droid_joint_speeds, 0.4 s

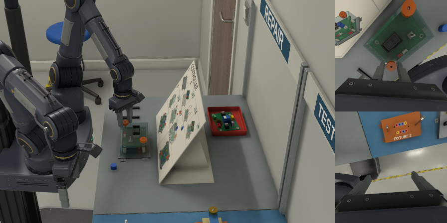R joints 30 -8 -13 96 -17 78 -41, 251 -497 1065, 0 0 -100, 0 -100 0, 110. L joints -53 26 -20 120 -11 47 2, 319 38 925, 0 0 -100, -66 -75 0, 34. Torso joints 482. Base. Camera 596 -1493 2002, -6 83 -55, 100 7 0

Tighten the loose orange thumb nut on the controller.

[0.00, 0.00, 0.00, 0.00, 0.00, 0.00, 0.00, 0.00, -0.45, 0.11, -0.55, -0.01, 0.34, -0.01, 1.86, 0.69, -0.001, 0.000, 0.000, 0.000]
